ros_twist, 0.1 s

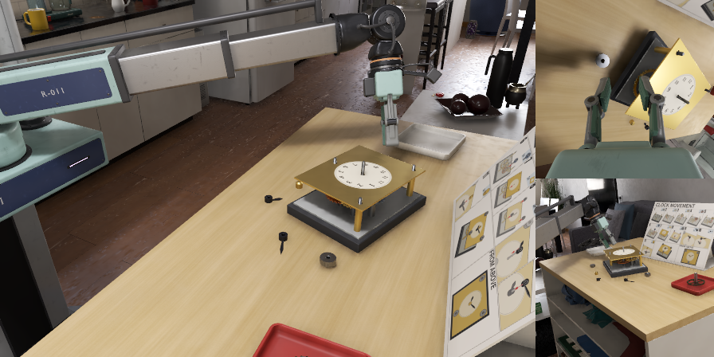R 791 414 96, 26 -32 -91, 34 -85 39, 42. Base. Camera 996 -444 489, -44 75 -50, 87 50 -1

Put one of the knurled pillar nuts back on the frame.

twist: {linear: {x: 0.028, y: 0.026, z: -0.076}, angular: {x: 0.56, y: 0.46, z: -0.03}}
gripper: {position: 0.042}
cmd_vel: {linear: {x: 0.000, y: 0.000}, angular: {z: 0.00}}
